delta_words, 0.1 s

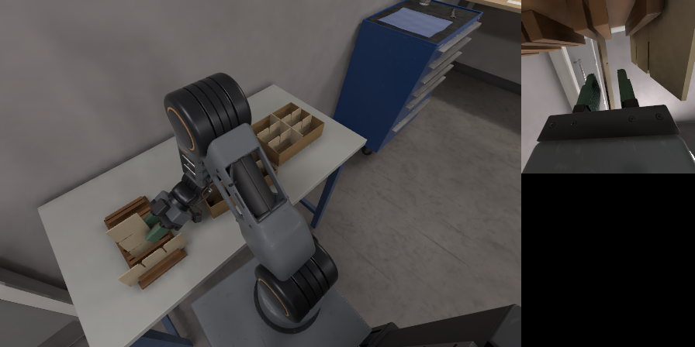R -297 600 269, -68 37 -63, 68 0 -74, 30. Base. Camera 698, 0 79 61, 100 0 0

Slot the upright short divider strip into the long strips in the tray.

R left 1 near 2 tipaway 1 close 30 B500500500
